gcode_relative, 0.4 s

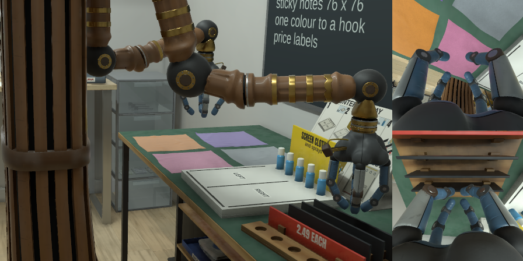R 565 -449 101, 0 0 -100, 58 81 1, 26, tips 0 -23 179, 23 0 179, 0 22 179, -22 0 179. L 470 330 178, 0 0 -100, 97 -26 0, 60, tips 0 40 179, 40 0 179, 0 -40 179, -40 0 179. Base. Camera -239 -1459 548, 35 91 -23, 94 -35 4

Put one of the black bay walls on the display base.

T1 G91 G1 X0.0 Y-0.1 Z-2.1
T2 G91 G1 X0.0 Y0.0 Z0.0 A0.0 B0.0 C0.0 S60.3
